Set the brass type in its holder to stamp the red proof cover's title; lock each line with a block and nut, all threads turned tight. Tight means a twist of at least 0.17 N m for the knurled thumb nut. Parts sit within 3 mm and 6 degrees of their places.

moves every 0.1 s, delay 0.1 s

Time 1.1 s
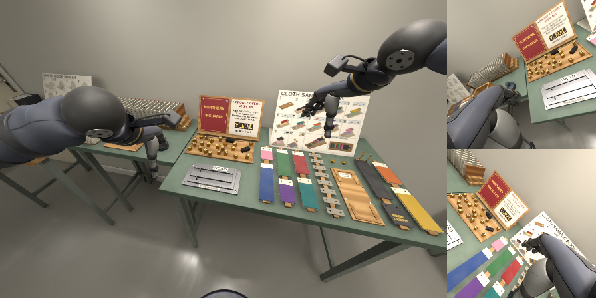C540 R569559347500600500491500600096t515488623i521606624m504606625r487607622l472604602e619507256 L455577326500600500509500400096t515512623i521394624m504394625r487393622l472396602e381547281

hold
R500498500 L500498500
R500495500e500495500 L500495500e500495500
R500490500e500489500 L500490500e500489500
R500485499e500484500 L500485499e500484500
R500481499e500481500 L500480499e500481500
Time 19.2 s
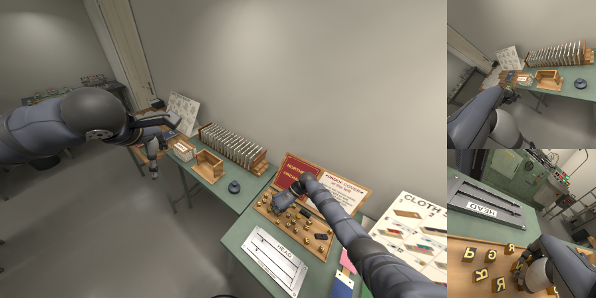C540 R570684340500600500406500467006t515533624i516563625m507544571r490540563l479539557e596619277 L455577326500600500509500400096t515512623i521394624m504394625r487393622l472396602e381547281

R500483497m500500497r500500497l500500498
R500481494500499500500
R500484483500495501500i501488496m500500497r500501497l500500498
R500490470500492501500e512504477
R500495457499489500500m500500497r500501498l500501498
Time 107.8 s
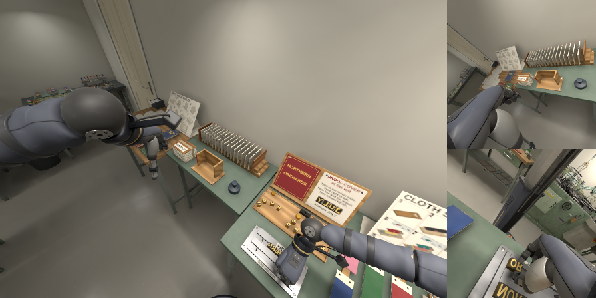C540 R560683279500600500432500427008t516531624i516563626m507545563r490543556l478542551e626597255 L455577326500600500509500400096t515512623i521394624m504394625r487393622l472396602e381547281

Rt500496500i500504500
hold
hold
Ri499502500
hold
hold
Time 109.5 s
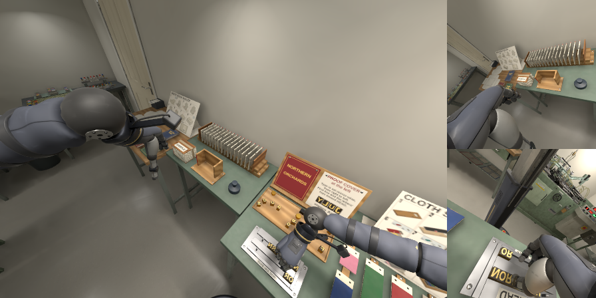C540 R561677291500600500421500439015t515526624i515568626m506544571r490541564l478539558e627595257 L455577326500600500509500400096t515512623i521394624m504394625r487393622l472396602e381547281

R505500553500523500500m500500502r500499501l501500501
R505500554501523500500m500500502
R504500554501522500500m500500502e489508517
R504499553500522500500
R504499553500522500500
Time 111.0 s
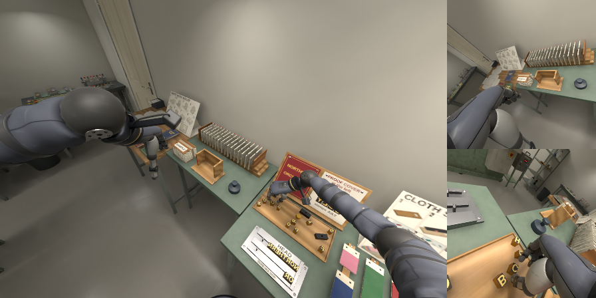C540 R567679354500600500403500526015t515526624i515568626m506543574r490540566l479539559e609607279 L455577326500600500509500400096t515512623i521394624m504394625r487393622l472396602e381547281

hold
R499503501500499500500
R498507501500498500500
R498509500500498500500
R499510500
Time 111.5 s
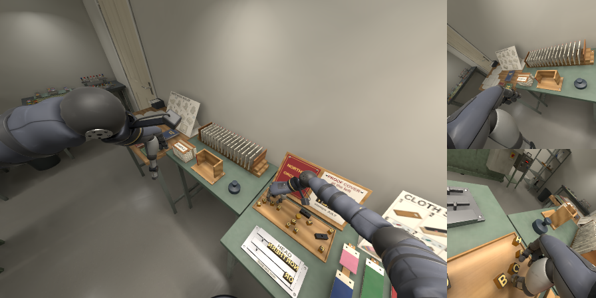C540 R566681354500600500403500525015t515526624i515568626m506543574r490540566l479539559e607607279 L455577326500600500509500400096t515512623i521394624m504394625r487393622l472396602e381547281

R500508500
R500505500t500503500i500496500
Rt500505500i500494500
Ri501494500
Rt500504500i501495500
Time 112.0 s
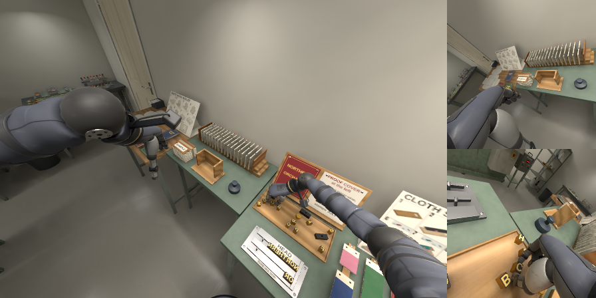C540 R566684354500600500403500524009t515530624i515564626m506543574r490540566l479539559e605609280 L455577326500600500509500400096t515512623i521394624m504394625r487393622l472396602e381547281

Rt500501499i500497499
Rt500506498i500493498m500500499r500500499l500500499
Rt501511497i502489496m500500497r500500497l500500497
Rt501513496i502488496
Ri502488496m500500497r500500497l501500497
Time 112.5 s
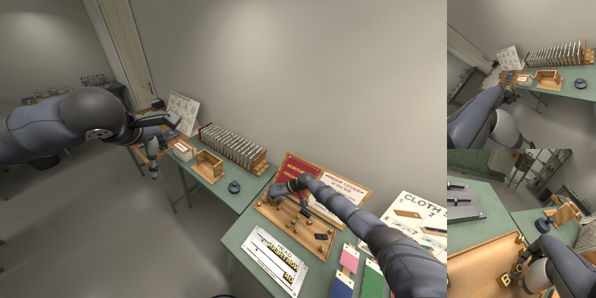C540 R566684354500600500403500524007t515530624i516561625m506544572r490540564l479539557e605609280 L455577326500600500509500400096t515512623i521394624m504394625r487393622l472396602e381547281

R499495500m500500497r500500497
R499488499m500500497l501501498
R500483498500499500500m500500497r500500497l500500498
R500481495500498500500e512489497
R498483486500494500500m500500497r500501497l500500498
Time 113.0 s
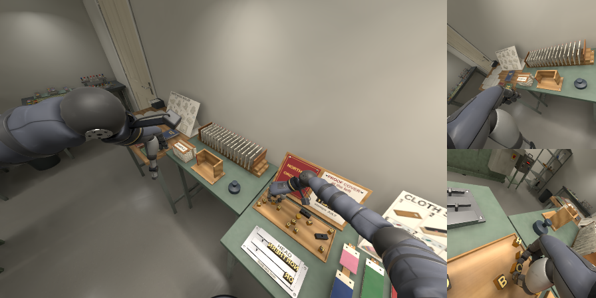C540 R566679354500600500403500523007t515531624i516561625m506544568r490540560l479540554e608607279 L455577326500600500509500400096t515512623i521394624m504394625r487393622l472396602e381547281

R496489474500489500500
R495495461500484500500m500500497l500501499
R494498453500480501500m500500497r499501499l500501499
R493500449499478501500
R493500449499478500500
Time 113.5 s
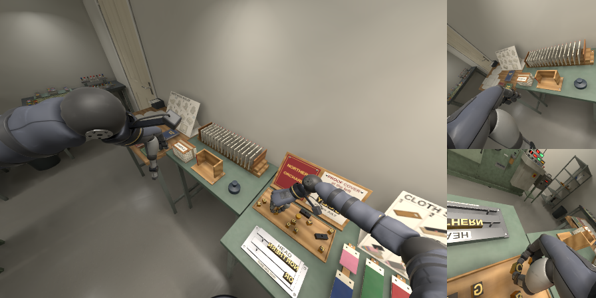C540 R563675335500600501400500496007t515531624i516561625m506544563r490541557l478541552e616603272 L455577326500600500509500400096t515512623i521394624m504394625r487393622l472396602e381547281

R493500449500478500500t502512497m500501499r500501499l500501499
R493500449500478500500
R493500448500479499500
R492500448500479497500
R492500448502478496500e508490493
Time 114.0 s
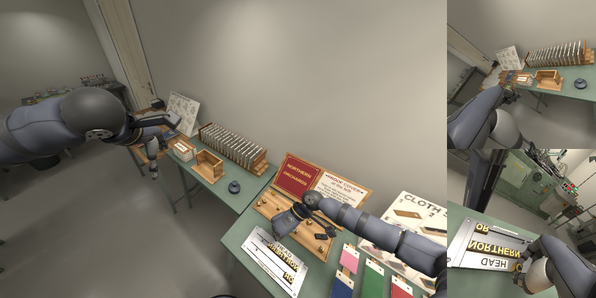C540 R560675306501600502410502456007t516531624i516561625m506545562r490542556l478542551e623599263 L455577326500600500509500400096t515512623i521394624m504394625r487393622l472396602e381547281

R492500449503478495500
R493501457503482495500
R494503466504486495500
R497509479503491497500
R499513490
